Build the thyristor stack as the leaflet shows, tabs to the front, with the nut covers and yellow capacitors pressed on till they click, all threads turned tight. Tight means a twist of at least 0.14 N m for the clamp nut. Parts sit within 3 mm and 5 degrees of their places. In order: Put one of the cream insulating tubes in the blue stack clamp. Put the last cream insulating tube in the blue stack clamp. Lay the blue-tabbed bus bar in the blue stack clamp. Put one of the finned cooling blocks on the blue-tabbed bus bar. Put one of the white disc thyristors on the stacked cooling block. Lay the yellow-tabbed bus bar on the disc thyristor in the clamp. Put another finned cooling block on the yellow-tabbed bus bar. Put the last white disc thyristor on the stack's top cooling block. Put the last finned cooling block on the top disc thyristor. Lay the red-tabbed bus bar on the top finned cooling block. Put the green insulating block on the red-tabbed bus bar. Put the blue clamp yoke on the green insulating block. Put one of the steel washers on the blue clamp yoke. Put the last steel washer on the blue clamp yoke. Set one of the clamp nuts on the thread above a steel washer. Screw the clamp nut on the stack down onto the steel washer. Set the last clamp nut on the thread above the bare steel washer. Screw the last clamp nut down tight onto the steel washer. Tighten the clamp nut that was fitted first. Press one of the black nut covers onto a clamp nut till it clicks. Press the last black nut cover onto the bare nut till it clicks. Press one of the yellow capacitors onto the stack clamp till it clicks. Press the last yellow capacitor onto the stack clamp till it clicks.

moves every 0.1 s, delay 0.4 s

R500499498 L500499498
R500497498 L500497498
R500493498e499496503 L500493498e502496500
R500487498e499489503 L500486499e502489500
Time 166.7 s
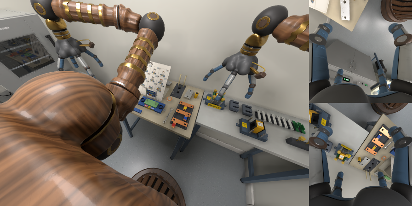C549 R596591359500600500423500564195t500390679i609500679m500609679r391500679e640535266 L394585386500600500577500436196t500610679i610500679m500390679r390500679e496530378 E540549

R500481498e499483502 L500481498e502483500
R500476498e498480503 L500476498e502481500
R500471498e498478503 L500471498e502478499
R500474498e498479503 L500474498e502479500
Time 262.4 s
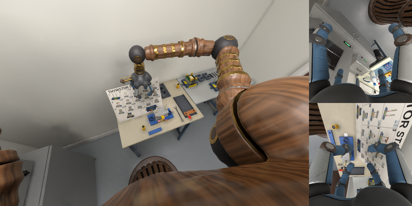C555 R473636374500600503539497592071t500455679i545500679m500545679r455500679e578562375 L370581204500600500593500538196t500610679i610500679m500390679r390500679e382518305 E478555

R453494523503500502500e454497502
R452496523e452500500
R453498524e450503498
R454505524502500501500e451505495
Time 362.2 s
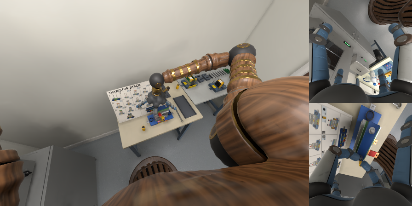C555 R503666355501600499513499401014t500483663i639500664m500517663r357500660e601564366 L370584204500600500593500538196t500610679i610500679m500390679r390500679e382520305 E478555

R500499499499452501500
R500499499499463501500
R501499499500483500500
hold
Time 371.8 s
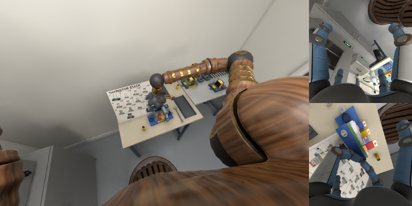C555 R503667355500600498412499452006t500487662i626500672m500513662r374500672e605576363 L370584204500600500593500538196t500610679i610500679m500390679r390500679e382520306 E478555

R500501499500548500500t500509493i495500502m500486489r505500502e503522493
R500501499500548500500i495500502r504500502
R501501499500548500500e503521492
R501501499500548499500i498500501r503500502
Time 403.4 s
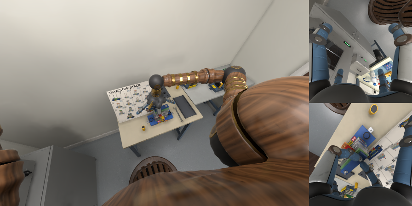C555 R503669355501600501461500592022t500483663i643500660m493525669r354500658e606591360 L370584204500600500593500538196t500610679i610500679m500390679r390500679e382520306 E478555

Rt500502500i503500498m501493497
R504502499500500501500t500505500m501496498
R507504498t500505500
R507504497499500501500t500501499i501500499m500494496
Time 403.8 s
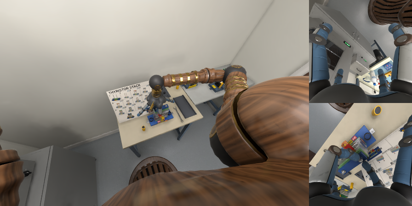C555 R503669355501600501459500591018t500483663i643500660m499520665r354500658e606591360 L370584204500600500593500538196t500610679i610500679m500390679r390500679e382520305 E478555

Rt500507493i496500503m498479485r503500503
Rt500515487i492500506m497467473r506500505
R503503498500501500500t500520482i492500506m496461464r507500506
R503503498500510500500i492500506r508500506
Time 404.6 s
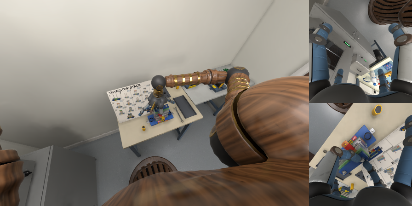C555 R505670355499600501465499594013t500487661i637500664m504520664r361500664e610593357 L370584204500600500593500538196t500610679i610500679m500390679r390500679e382520305 E478555

R501503498499508500500t501519482i492500504r507500505
R501503498t501519482i492500504m485462464r508500504
Rt501519482i493500504m484462464r504500502
R500499499500500500500t501519482r500500499
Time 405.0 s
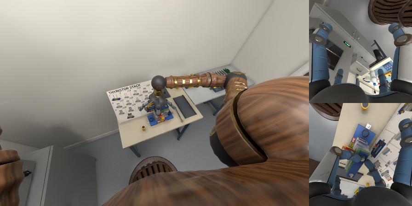C555 R505669355500600501498499600014t500487662i627500671m510521665r372500671e610598355 L370584204500600500593500538196t500610679i610500679m500390679r390500679e382520305 E478555

Rt501519482i495500503m483462463r503500501
R500500499t502519482m483462462
Rt502520482m482462463r506500503
R500499499500500500500t502520481m482462462r505500502
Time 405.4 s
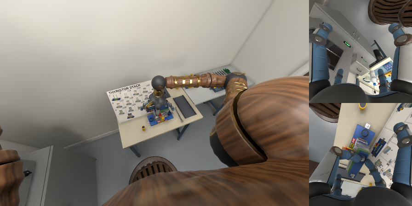C555 R505669355499600501499499600014t500487662i619500675m510520665r377500674e610598355 L370584204500600500593500538196t500610679i610500679m500390679r390500679e382520306 E478555

Rt502520481m481462462
Rt502520481m481462461
Rt503520481
Rt502520481m480462461
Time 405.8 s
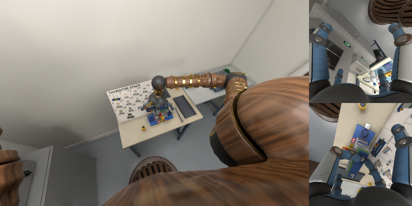C555 R505669355499600502497498600014t500487662i616500677m510520665r383500676e610598355 L370584204500600500593500538196t500610679i610500679m500390679r390500679e382520305 E478555

Rt501511491m491475480
Rt500501500m500499500
Rt500499500m500501500
Rt500498500m500502500
hold
Rm500501500
Rt500498500i514500493m495498499r486500493
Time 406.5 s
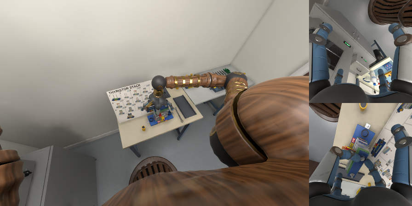C555 R505669355499600501497498600014t500486663i616500677m510520665r385500677e610598355 L370584204500600500593500538196t500610679i610500679m500390679r390500679e382520305 E478555

Ri515500492
Ri516500491m495497499r484500491
Ri510500493m496497498r489500493
Rm496496498
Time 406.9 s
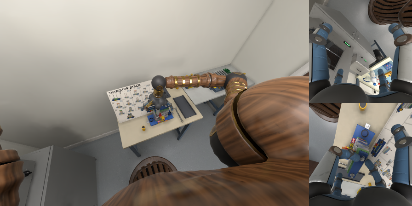C555 R505669355499600501498499600017t500484663i619500676m509521665r382500676e610598355 L370584204500600500593500538196t500610679i610500679m500390679r390500679e382520305 E478555

R501501498500495499500m496496498
R502503497499484499500m496495497
R502503497499475500500m496495497
R502502497500471500500m497494497
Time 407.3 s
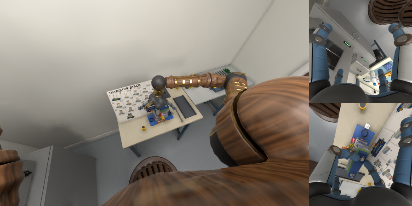C555 R505669355499600501498499600018t500483663i635500666m505521665r365500666e610598355 L370584204500600500593500538196t500610679i610500679m500390679r390500679e382520305 E478555

R502502497500477500500t500499502m498494497e499487505
R501502497500489499500m500493496
R501502497t500498502m501493496
hold
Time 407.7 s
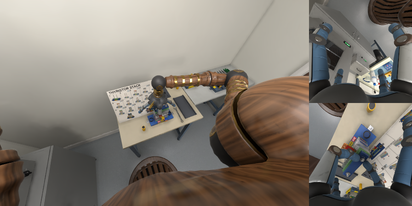C555 R505670355499600501467499594017t500484661i636500665m501521665r364500666e610594356 L370584204500600500593500538196t500610679i610500679m500390679r390500679e382520305 E478555

Rt500498503m502492496
R499502497499499500500t500503502i510500492m499496497r490500492
R496502496m500497498
R495502496499500500500t500504501m500497498
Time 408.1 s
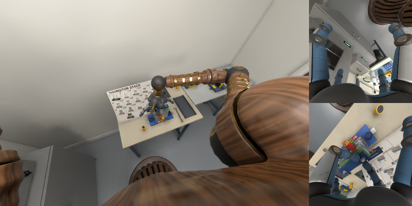C555 R505670355500600501458499591017t500484661i636500665m500521665r364500666e609592358 L370584204500600500593500538196t500610679i610500679m500390679r390500679e382520305 E478555

Rt500499501
Rt500501499i499500501m502491495r501500501
Ri496500503r504500503
R499501498500506500500i496500504m502492495
R499501498500517500500i496500504r504500503
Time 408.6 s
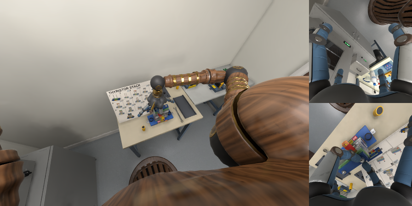C555 R504670355501600500457500590014t500488662i645500658m498522665r355500658e607592359 L370584204500600500593500538196t500610679i610500679m500390679r390500679e382520306 E478555

R499501497500525501500
R499502497500528501500t500503498r502500502e500516494
R499502497500522500500m499491495r503500502
Rt500504498m497489494r503500502
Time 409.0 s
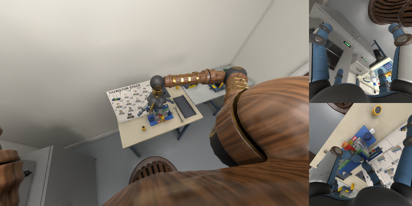C555 R504670355500600500468500595014t500487662i642500661m499521664r359500661e607594358 L370584204500600500593500538196t500610679i610500679m500390679r390500679e382520305 E478555

R499502498499503500500t500504497m495488492r503500502
Rt500505497m495487491
hold
R500499499500500500500m495485491r502500502
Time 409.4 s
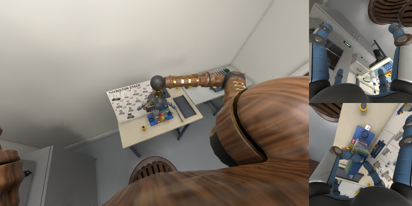C555 R504670355500600500497500600016t500487662i640500663m503523665r362500664e608598356 L370584204500600500593500538196t500610679i610500679m500390679r390500679e382520306 E478555

Rt500506496i499500501m494484490r502500502
hold
Rt500508494m494483488r502500502
Rt500505497m496489493r501500501
Rt500501500i501500500m499498499r500500499
Rt500499500m500501500r499500499
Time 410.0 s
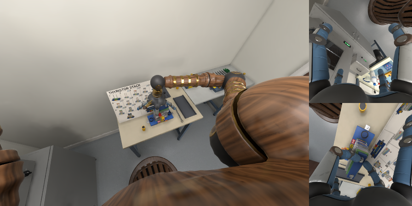C555 R504670355500600500497500600016t500486662i640500663m502522665r365500666e608598356 L370584204500600500593500538196t500610679i610500679m500390679r390500679e382520305 E478555

hold
hold
Rm500499500
Rt500501500
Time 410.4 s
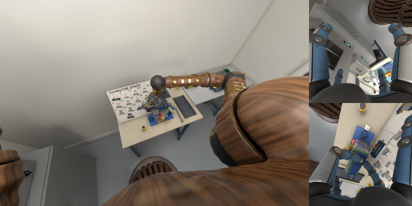C555 R504669355500600500497500600016t500486662i638500664m502523665r366500667e608598356 L370584204500600500593500538196t500610679i610500679m500390679r390500679e382520305 E478555

R500500499500496500500
R500501498500485500500m500499500
R501502498500476500500m500498500
R501501499500473500500
R500501499500476500500m500498499e498487506
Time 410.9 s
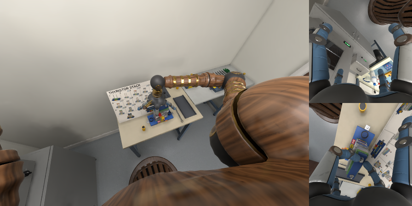C555 R504670355500600500497500600017t500486662i636500666m502523665r364500666e608598356 L370584204500600500593500538196t500610679i610500679m500390679r390500679e382520306 E478555

R501501499500487500500
Rt500499501
Rm501498499
hold
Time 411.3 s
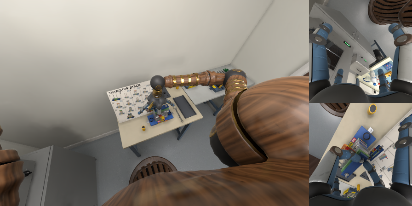C555 R504670354500600500464500593016t500487661i636500666m502522666r364500666e608593358 L370584204500600500593500538196t500610679i610500679m500390679r390500679e382520306 E478555

Rt500501500i509500492m499490494r491500493
Ri508500493m498491494r494500495
R500500499i507500494r497500497
Ri505500496
Rt500502499i504500497r502500501
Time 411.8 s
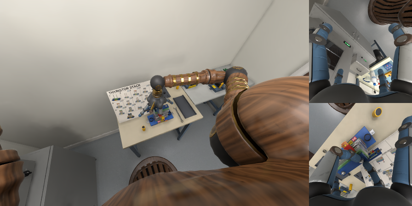C555 R504670354500600499457500590015t500487661i636500666m502522666r364500666e608592358 L370584204500600500593500538196t500610679i610500679m500390679r390500679e382520306 E478555

Rt500503498i502500498m500491494r502500502
R501501498501504500500r503500502
R501500498501515500500
R501500498500524500500t500504497i496500503m499489493r503500502
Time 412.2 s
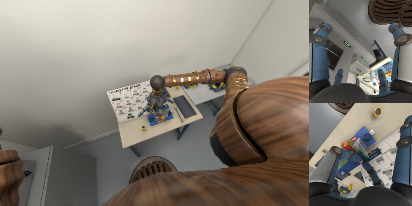C555 R503670355500600499458500591014t500487661i640500663m501521664r360500662e607592358 L370584204500600500593500538196t500610679i610500679m500390679r390500679e382520305 E478555

R501500498499527500500t500505497i495500504r502500502e498513496
R501500498500523499500i495500504m496487492r502500502
R501501498500513499500
Rt500506495i497500502m492486490r502500501
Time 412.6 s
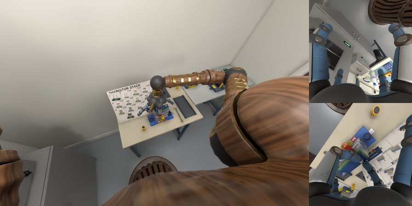C555 R503670354500600500471500596014t500487661i641500662m502521664r363500664e608596357 L370584204500600500593500538196t500610679i610500679m500390679r390500679e382520305 E478555

Rt500507495m492485490r502500501
Ri498500501m492484490r502500501
Rt500508494i498500501m492483489r502500501
Ri498500501m491483488
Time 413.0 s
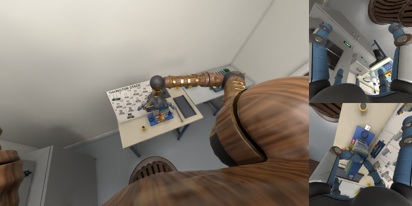C555 R504670354500600500497500600014t500487661i636500666m506521664r365500666e608598356 L370584204500600500593500538196t500610679i610500679m500390679r390500679e382520305 E478555

R501499499500500500500t500509493m491482487r501500501
Ri499500501m491481487r501500501
R501500499t501510492i499500501m491480486r502500501
Rt501510492i498500501m491480485r502500502
R501499499500500500500t501511492i498500501m491479485r502500501
Rt501511491i498500501m491478484r502500501
Rt501511491m491478483r502500501
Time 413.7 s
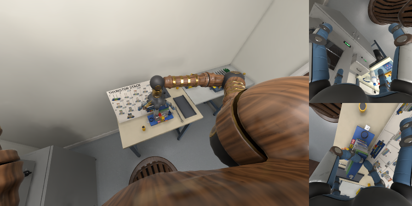C555 R503669354500600500497500600014t500487661i631500669m505521665r370500669e608598356 L370584204500600500593500538196t500610679i610500679m500390679r390500679e382520305 E478555

Rt501512490i498500501m491477482r501500501
Rt501509493i499500501m494483488
Rt500503498i501500500m498495497
Rt500499500m500501500r500500499
hold
Rr499500499
hold
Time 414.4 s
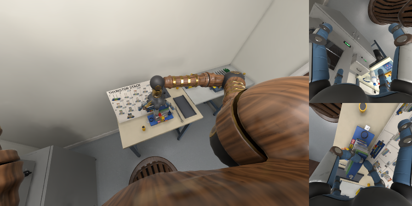C555 R503669354500600501496499600014t500487661i629500670m505521665r372500671e608598356 L370584204500600500593500538196t500610679i610500679m500390679r390500679e382520305 E478555

hold
R500500499499480500500m500498500
R501501499499461500500
R501501499500469500500t500501500e498483507
R501500498500487500500
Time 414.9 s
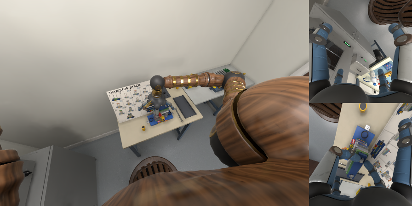C555 R503669355500600500497500600016t500486661i630500670m505522665r371500670e607598356 L370584204500600500593500538196t500610679i610500679m500390679r390500679e382520306 E478555

Rt500501500
hold
R500501499500501500500i516500488m496493495r483500488
Rt500501499i513500490m496491494r486500490
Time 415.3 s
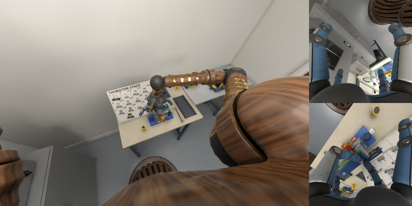C555 R504670355500600500458500591015t500486661i630500670m504521665r371500670e607592359 L370584204500600500593500538196t500610679i610500679m500390679r390500679e382520305 E478555

R500500499i508500494r491500494
Rt500502499r501500500
Rt500503499i497500502r503500503
Rt500503498i498500501m499491495r503500502
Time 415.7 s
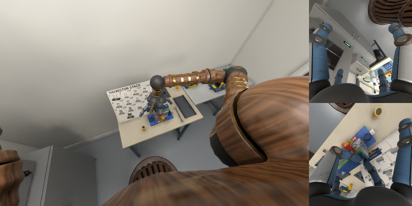C555 R503670355500600500457500590014t500487661i638500664m503521664r362500664e607592359 L370584204500600500593500538196t500610679i610500679m500390679r390500679e382520305 E478555

R501500498500501500500t500504498i498500501r503500502
R501500498500510500500i497500502m500490494r502500501
R501500498500521500500t500505497m500489493r502500502
R501500499500526500500i497500503r502500502
R500500499500527500500t500506496i497500502m498488492r503500502
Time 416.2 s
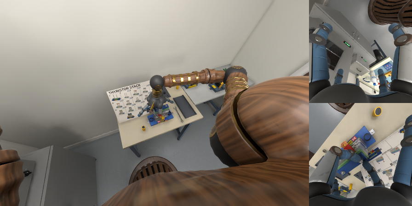C555 R503669355500600500458500591014t500486661i639500663m502520664r361500663e607592359 L370584204500600500593500538196t500610679i610500679m500390679r390500679e382520305 E478555

R500500498500519500500t500506495i497500502m495487491r501500501
Rt500507495m494486491r502500501
Ri499500501m493485490
Rt500508495i499500501m493484490r501500500
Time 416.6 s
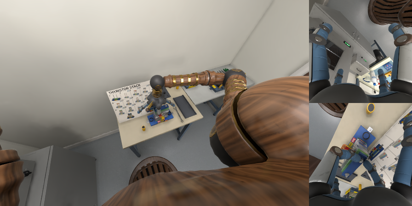C555 R504669355500600500486500599014t500486662i637500665m506520664r363500665e608598356 L370584204500600500593500538196t500610679i610500679m500390679r390500679e382520305 E478555

Rt500508494i498500501m493484489r502500501
Ri498500501m492483488
R501501499500501500500t500509493i498500501m492482488r503500502
Rm492481487e499497502
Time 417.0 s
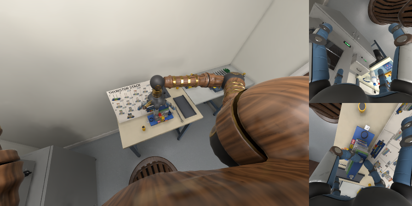C555 R503669355500600500498500600014t500487661i632500668m507520664r367500667e608599356 L370584204500600500593500538196t500610679i610500679m500390679r390500679e382520305 E478555

Rt500510492i498500501m492481486
Rm492480486r502500501
R501499499500500500500t500511491i498500502m491479485r502500501
Rr502500502
Rt500512490i498500501m491478483r502500501
Ri498500501m491477483r502500501
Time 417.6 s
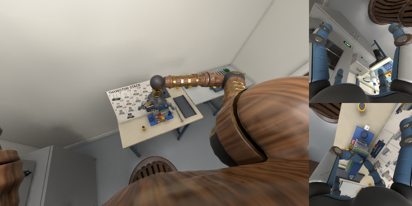C555 R503669355500600500498500600014t500487661i630500669m507520664r370500669e608598356 L370584204500600500593500538196t500610679i610500679m500390679r390500679e382520306 E478555

Rt500513489i498500501m491476482r502500501
Ri498500501r501500501
Rt500514488m491475480r502500501
R501500499t500507494i499500500m496487491r501500500
Rt500499500i501500499m500499500r499500499
Ri502500499m500501500
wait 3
R500499500500488500500
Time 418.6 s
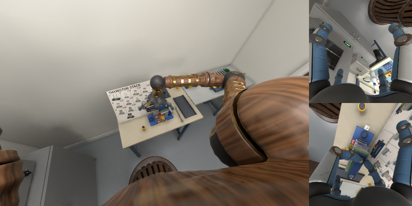C555 R503669355500600500498500600015t500486661i627500671m507521665r373500671e608598356 L370584204500600500593500538196t500610679i610500679m500390679r390500679e382519305 E478555

R500499500500477500500
R500499499500473500500m500499500
R500500499500474500500e498486506
R500500499500484500500
R501500499500495500500
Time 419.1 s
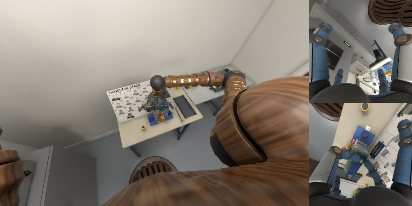C555 R503669355500600500481500598016t500486661i628500671m507521665r373500671e608596357 L370584204500600500593500538196t500610679i610500679m500390679r390500679e382520306 E478555

Rm500499500
hold
R500499499t500502499i517500488m493491495r482500487
R500498500i515500490r485500490
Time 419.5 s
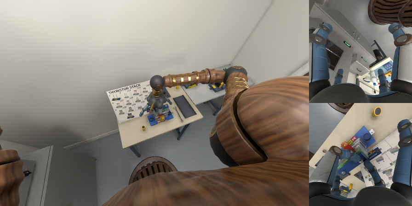C555 R503669355500600500457500590015t500486661i628500671m507521665r373500671e607592359 L370584204500600500593500538196t500610679i610500679m500390679r390500679e382520305 E478555

R500498500i509500493m495492495r490500493
Rt500503498i500500499m499492494r500500501
R500499499t500504497i499500501m501492494r503500503
Rt500505497i497500502m502491494r504500503
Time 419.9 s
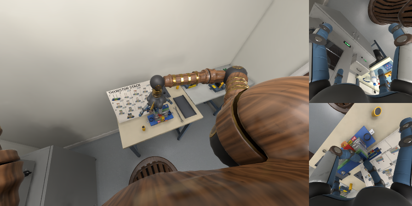C555 R503669355500600500458500591014t500486662i640500662m502519664r360500662e607592359 L370584204500600500593500538196t500610679i610500679m500390679r390500679e382519305 E478555

R500499499500502500500i496500503m502490493r501500501
R500499499500511500500t500506496
R500499499500522500500i497500502m502489492r501500501
R500499499500527500500t499507495m501488492r501500500e500512496
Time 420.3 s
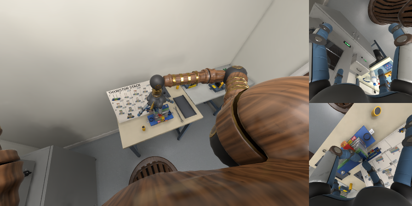C555 R503669355500600500458500591013t500486662i641500662m502519664r361500664e607592359 L370584204500600500593500538196t500610679i610500679m500390679r390500679e382519305 E478555

R500499499500526500500i497500502m499487491
R500499499500516500500t500508494m498486491r500500499
Rt499509494i498500502m496485490r505500503
Rt500509493m496485489
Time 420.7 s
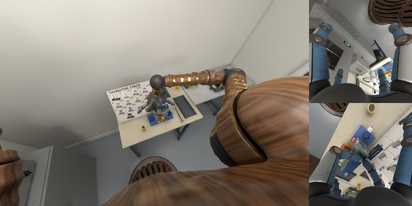C555 R503669355500600500484500599013t500486662i636500665m506519664r362500664e607596357 L370584204500600500593500538196t500610679i610500679m500390679r390500679e382520305 E478555

Ri498500501m496484488
Rt499510492i498500501m496483488r503500502
Rt499511492i498500501m496483487r502500502
Rt500511491m496482486r502500502
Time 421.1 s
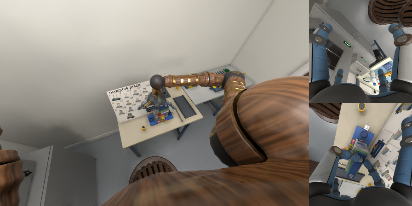C555 R503669355500600500498500600013t500486662i634500667m507519664r366500666e607598357 L370584204500600500593500538196t500610679i610500679m500390679r390500679e382520306 E478555

Rt500509493m497486490
Rt500503498m499495497r500500499
Rt500499500i501500500m500501500r499500499
hold
Rt500499500
R500500499i499500500
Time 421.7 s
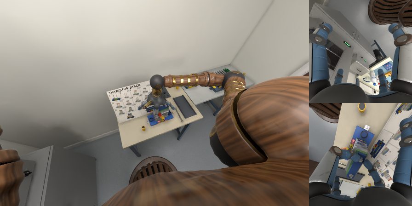C555 R503669355500600500498500600014t500485662i632500668m507519664r368500668e607598357 L370584204500600500593500538196t500610679i610500679m500390679r390500679e382520306 E478555

hold
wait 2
R500500499500479500500
R500500499500461500500e498479509
R500499500500470500500
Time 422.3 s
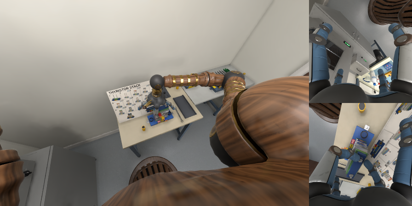C555 R503669355500600500498500600016t500484662i631500668m507520664r367500668e607598357 L370584204500600500593500538196t500610679i610500679m500390679r390500679e382520306 E478555

R500499500500489500500
R501499499
R501499499500500501500
hold
